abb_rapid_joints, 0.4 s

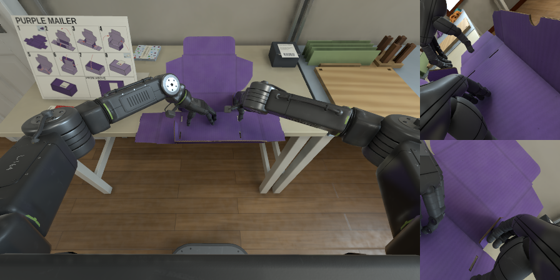R joints 68 36 -84 99 33 -65 68, 589 -103 880, 9 1 -100, 99 8 9, 51, tips 13 8 105, 17 71 105, 3 71 105, -11 71 102, -23 73 92. L joints 68 23 -83 65 104 -54 -56, 574 37 833, 1 -2 -100, -9 100 -2, 81, tips 13 7 104, 18 -85 106, 4 -89 104, -10 -90 102, -24 -88 86. Torso joints 716. Base. Head 0 55. Camera 124 1 1374, 57 0 -82, 0 -100 0
T_ROB_R: MoveAbsJ [67.8,36.3,-83.7,98.6,32.7,-65.2,67.7], vmax, fine, tool0;
T_ROB_R: g_MoveTo 50.9;
T_ROB_R: Set_thumb [12.7,7.7,104.8];
T_ROB_R: Set_index [17.0,71.5,105.1];
T_ROB_R: Set_middle [3.3,71.0,105.0];
T_ROB_R: Set_ring [-10.6,71.5,102.2];
T_ROB_R: Set_little [-23.0,73.2,91.6];
T_ROB_L: MoveAbsJ [68.2,23.4,-83.2,64.6,103.6,-54.0,-56.0], vmax, fine, tool0;
T_ROB_L: g_MoveTo 80.6;
T_ROB_L: Set_thumb [13.3,7.4,103.7];
T_ROB_L: Set_index [17.6,-85.2,105.5];
T_ROB_L: Set_middle [3.6,-89.0,104.4];
T_ROB_L: Set_ring [-10.3,-90.0,102.4];
T_ROB_L: Set_little [-23.8,-87.5,86.0];
Set_torso [715.6];
Set_base [0.0,0.0,0.0];
Set_head [0.2,55.5];

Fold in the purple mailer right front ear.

T_ROB_R: MoveAbsJ [69.7,57.2,-82.5,124.9,42.0,-68.1,62.9], vmax, fine, tool0;
T_ROB_R: Set_thumb [12.8,7.6,104.8];
T_ROB_R: Set_index [18.0,70.5,105.1];
T_ROB_R: Set_middle [3.3,71.5,105.1];
T_ROB_R: Set_ring [-10.6,71.3,102.2];
T_ROB_R: Set_little [-22.6,73.6,92.2];
T_ROB_L: MoveAbsJ [68.2,22.6,-84.0,63.6,103.0,-54.4,-55.5], vmax, fine, tool0;
T_ROB_L: g_MoveTo 75.9;
T_ROB_L: Set_thumb [12.8,3.5,105.0];
T_ROB_L: Set_index [17.5,-85.3,105.0];
T_ROB_L: Set_middle [3.6,-86.4,105.4];
T_ROB_L: Set_little [-23.6,-87.2,86.2];
Set_torso [714.1];
Set_base [0.1,0.0,0.0];
